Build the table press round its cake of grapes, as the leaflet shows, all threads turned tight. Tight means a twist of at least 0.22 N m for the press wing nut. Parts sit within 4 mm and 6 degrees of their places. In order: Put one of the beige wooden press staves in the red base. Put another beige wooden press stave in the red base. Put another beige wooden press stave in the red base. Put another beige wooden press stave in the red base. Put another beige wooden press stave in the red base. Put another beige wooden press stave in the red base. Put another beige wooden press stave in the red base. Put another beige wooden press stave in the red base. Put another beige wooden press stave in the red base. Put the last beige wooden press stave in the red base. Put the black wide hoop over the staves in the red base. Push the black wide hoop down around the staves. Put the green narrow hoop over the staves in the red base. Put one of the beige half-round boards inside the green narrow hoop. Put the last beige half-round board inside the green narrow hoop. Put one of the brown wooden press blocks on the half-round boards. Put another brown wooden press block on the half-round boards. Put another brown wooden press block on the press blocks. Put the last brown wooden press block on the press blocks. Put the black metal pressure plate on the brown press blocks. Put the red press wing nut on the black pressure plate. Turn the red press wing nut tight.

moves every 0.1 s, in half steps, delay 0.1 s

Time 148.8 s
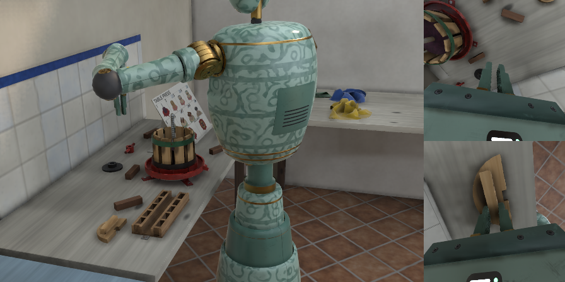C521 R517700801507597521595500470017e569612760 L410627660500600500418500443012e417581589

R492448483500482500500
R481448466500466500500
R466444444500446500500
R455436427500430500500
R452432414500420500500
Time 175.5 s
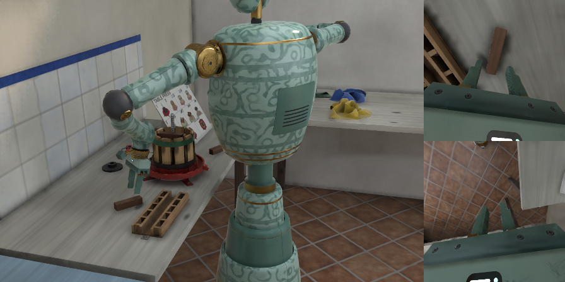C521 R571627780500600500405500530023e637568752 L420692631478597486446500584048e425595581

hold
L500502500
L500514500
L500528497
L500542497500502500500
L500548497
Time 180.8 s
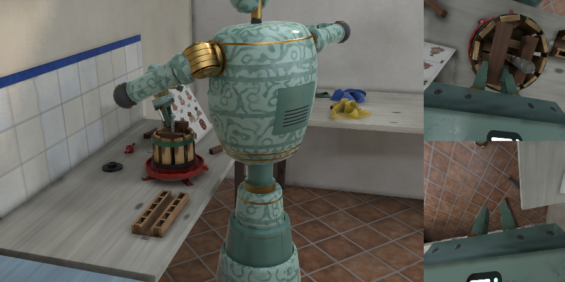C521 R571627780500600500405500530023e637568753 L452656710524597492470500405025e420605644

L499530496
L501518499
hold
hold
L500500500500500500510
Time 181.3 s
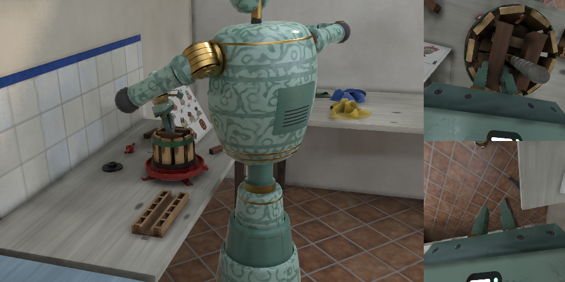C521 R571627780500600500405500530023e637568753 L451662709524597493470500405025e422608643

L500500500499500499507
hold
hold
hold
hold
R485512492500504500525 L499478499
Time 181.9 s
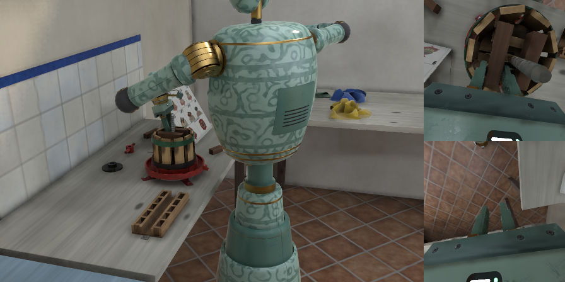C521 R571627780500600500405500530023e637568753 L451663709524597492470500405032e422608643

R462530486500506500500 L497456497
R436550476500510500500e449480540 L492444491
R415566471500514500500e425480554 L484446480501502501500
R399578463501518501500 L462450454503504506500
R392586459501520501500 L441454429504506510500e471466426
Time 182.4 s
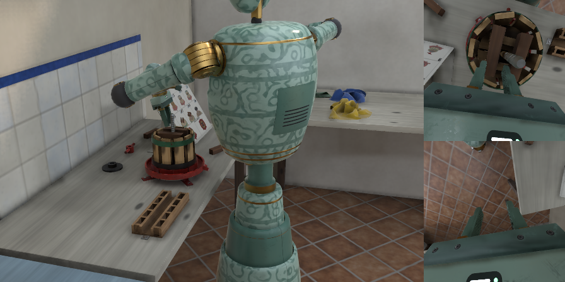C521 R559636776501600500407500537048e626564761 L450652707523597493469500405032e418602641

R390586456500520503500 L426454410504506513500e473462404
R388586457500520503500 L418450399504506513500e478454389
R389586459500520503500 L414448394504506513500
R389588459500520503500 L412446396502508514500
R391586460500520503500 L415450399504508516500
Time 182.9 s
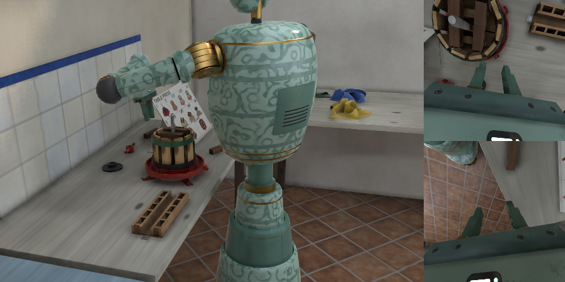C521 R530659766501600500415501553048e594572773 L431639685512599496464501407032e412591615

R391586460500520503500 L421452404504508513500
R395584462500518503500 L437462422504506510500
R403584465501518501500 L452470441503504509500
R433574475501516501500 L470482465
R462566486503512503500 L484490483
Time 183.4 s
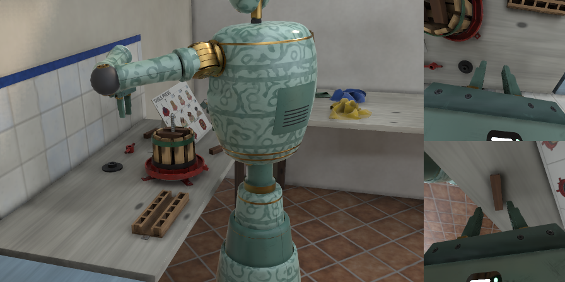C521 R503682756501600499426501567048e563591768 L412628663501600500459501409032e416577591

R486546497501508504500 L495496494
R496526501500504503500 L500498497
hold
hold
L500500500501500501500
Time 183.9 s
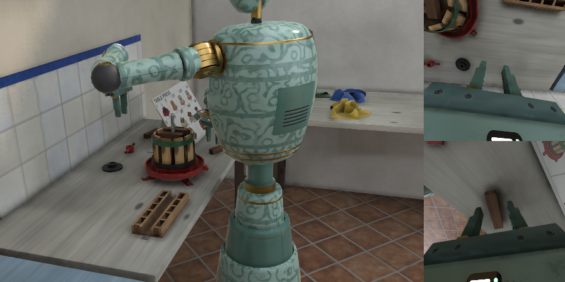C521 R498693755500600500430500572048e558599763 L410627660500600500459500409032e417576588

R500500500
L501498499500500500500
hold
hold
R506512500
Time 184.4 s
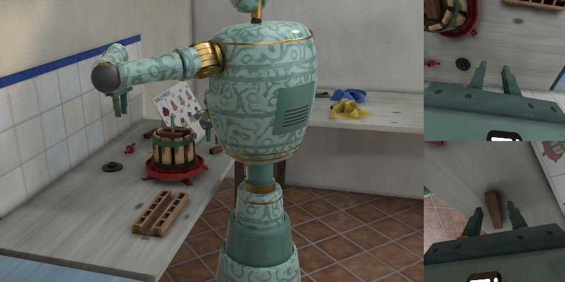C521 R498693755500600500430500572048e558599763 L410627660500600500459500409032e417576588

R513528502
R514542500
R511548500
R506542500
R503528500
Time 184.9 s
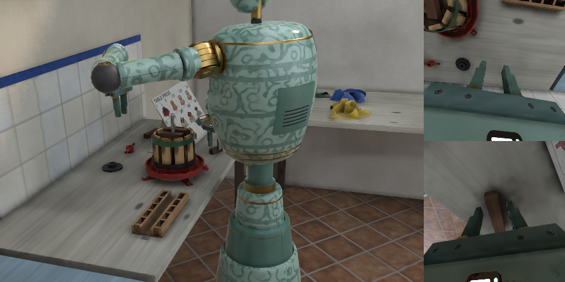C521 R500701755500600500430500572048e558604761 L410627660500600500459500409032e417576588

R501514499
hold
hold
R500498500500502500460
R500498500500502500460
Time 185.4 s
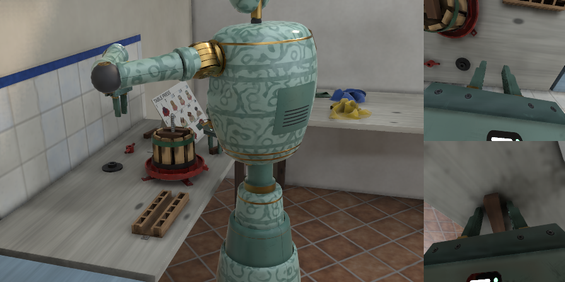C521 R501705755500600500430500572048e558606760 L410627660500600500459500409032e417576588

R500498500500500500460
R500500500500500500490
R500500500500500500490
R501500499500500500490
hold
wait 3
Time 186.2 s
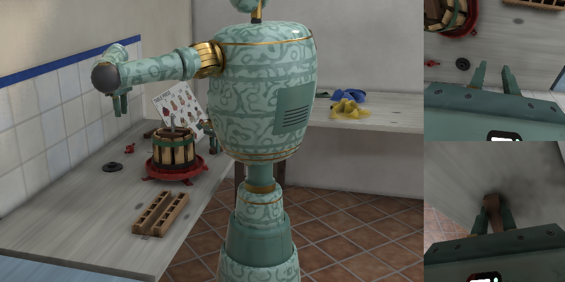C521 R501705755500600500431500572025e558606760 L410627660500600500459500409032e417576588

R501478501
R501452501500502500500
R507418504500510500500
R517394506500520500500
R534380512500540500500
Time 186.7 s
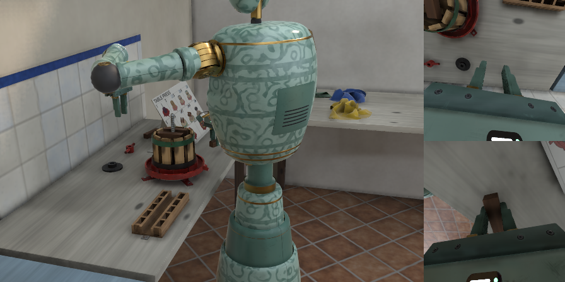C521 R501692756499600500434499575025e560600764 L410627660500600500459500409032e417576588

R549376517499558499500
R562374524499572499500
R566376526499580499500
R569378526499584499500
R569378526500584497500
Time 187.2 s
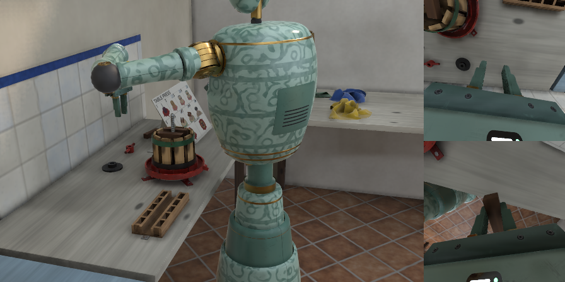C521 R515660761499600500487499599025e580582772 L410627660500600500459500409032e417576588

R567382525500582497500
R562392522499576499500
R550412518499562499500
R538436514499546499500
R522462509499528499500
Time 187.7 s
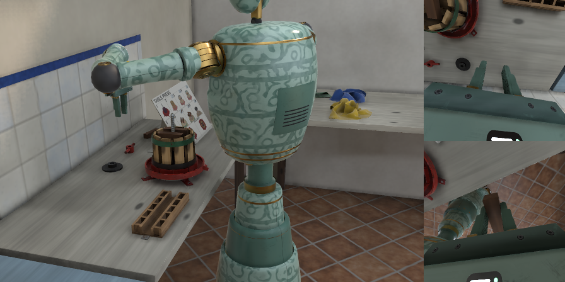C521 R530634766499600501549500587025e601570772 L410627660500600500459500409032e417576588

R513478505499516499500
hold
hold
R500498500
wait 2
B500499503
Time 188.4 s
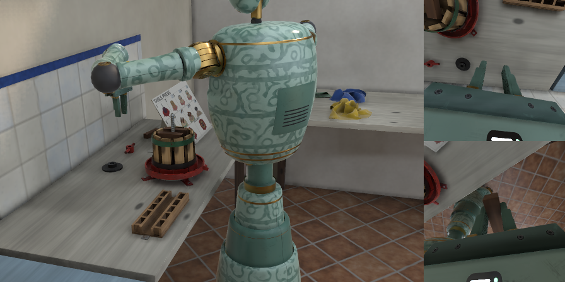C521 R533629767500600500558500582025e604568771 L410627660500600500459500409032e417576588

B499497508
B498495514
B498493520
B497490526
B497488532
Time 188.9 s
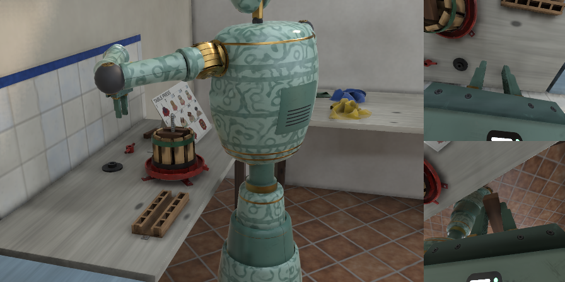C521 R530629767500600500555500584025e601568774 L412627656500600500462500408032e421576584

B496486538
B496485543
B495482549
B495480554
B494479557
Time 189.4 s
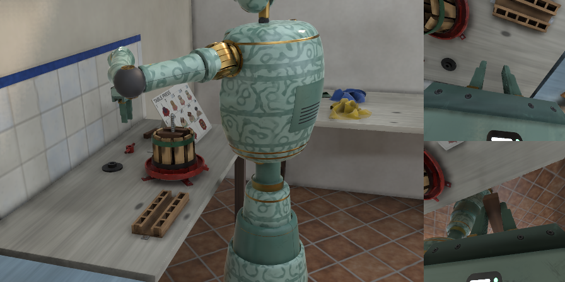C521 R521629768500600500542500591025e590568784 L420627640500600500476500403032e440576571

B494477562
B493475567
B493474570
B493473573
B494472577
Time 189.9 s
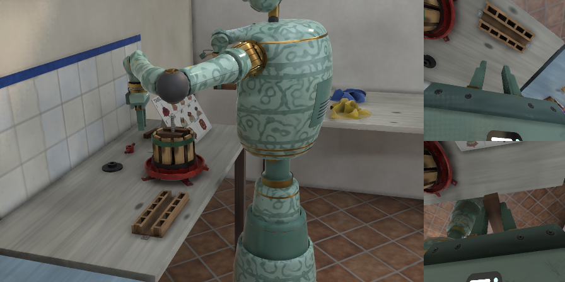C521 R506629765500600500520500598025e570568797 L437627618500600500499500400032e473576555

B493471581
B493470583
B492469584
B492468586
B492468587
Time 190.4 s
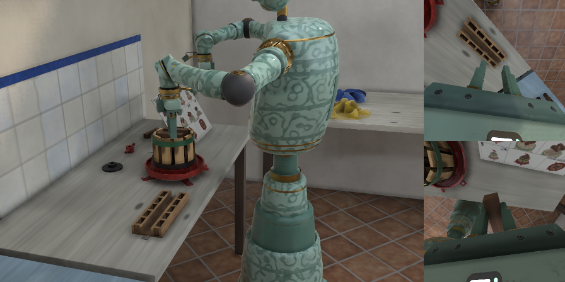C521 R488629757500600500490500600025e540568807 L466627596500600500528500404032e518576546

B493467588
R500500500 B493467589
B492467588
B492467588
B492468586
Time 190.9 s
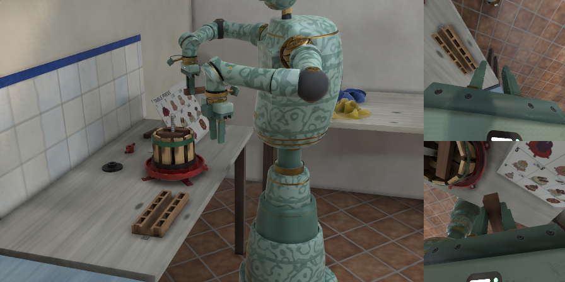C521 R472630743500600500459500591025e505568807 L502627584500600500557500418032e568576553

B493468587
B493469585
B493470581
B493471579
B493472577
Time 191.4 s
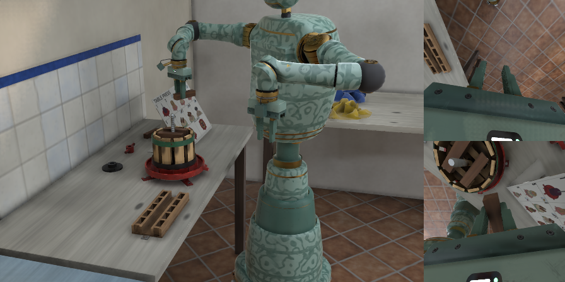C521 R462630726500600500433500574025e474568796 L540627583500600500580500440032e612576574

B493473573
B493474570
B494476566
B494477562
B494479558
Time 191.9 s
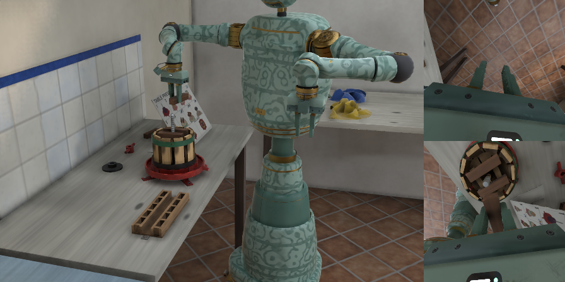C521 R458629709500600500416500554025e451568780 L571627592500600500593500463032e643576602

B495481552
L500500500 B496483548
B496484543
B496487536
B496489531
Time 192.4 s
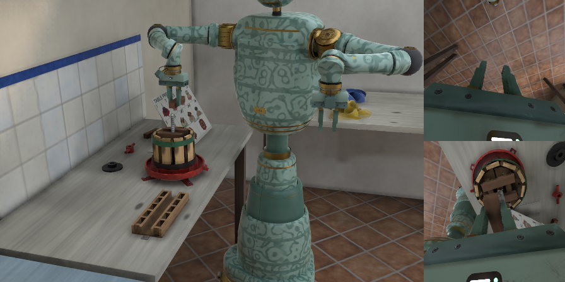C521 R458629696500600500407500537025e438568765 L591627603500600500598500481032e660576626

B497491525
B498492520
B499495514
B499497508
hold
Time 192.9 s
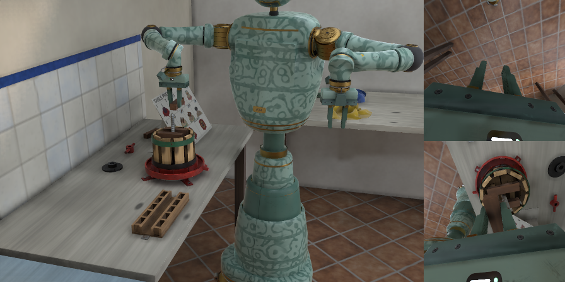C521 R459629691500600500404500528025e433568757 L599627609500600500599500490032e666576639

hold
hold
hold
R505518502500502500500
R512538501500504500500
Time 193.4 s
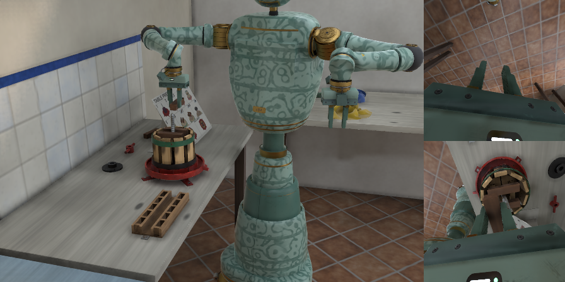C521 R459630691500600500404500528025e433568757 L600627609500600500600500490032e666576639

R513564501500504500500
R510578502500504500500
R505574502
R503558503
R503536501
